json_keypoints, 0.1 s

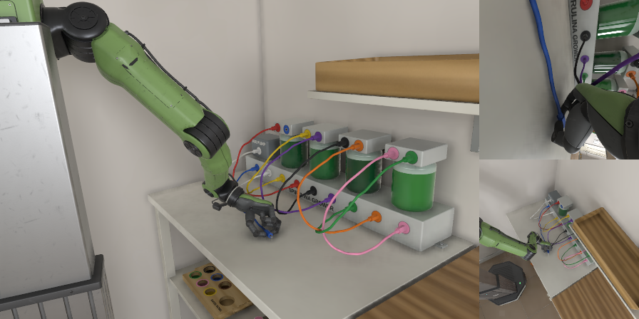R 31 -563 3, -76 -4 -64, 5 -100 0, 2, tips 17 35 106, 18 59 108, 6 45 63, -10 42 56. Base. Camera -834 -228 508, 92 -28 -28, -30 -95 -6
{"arm": {"points": [122.6, -557.9, 80.1, 30.4, -551.4, 2.7, 31.5, -573.9, 2.7], "thumb": [17.3, 34.5, 106.3], "index": [18.1, 59.2, 108.0], "middle": [6.4, 44.8, 62.5], "ring": [-10.1, 42.1, 56.0]}, "base": [0.0, 0.0, 0.000]}

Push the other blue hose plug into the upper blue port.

{"arm": {"points": [125.6, -557.6, 82.8, 33.4, -552.2, 5.5, 34.4, -572.1, 5.5], "thumb": [20.3, 53.5, 93.3], "index": [22.1, 40.2, 95.0], "middle": [6.4, 45.0, 62.4], "ring": [-10.1, 42.2, 55.6]}}
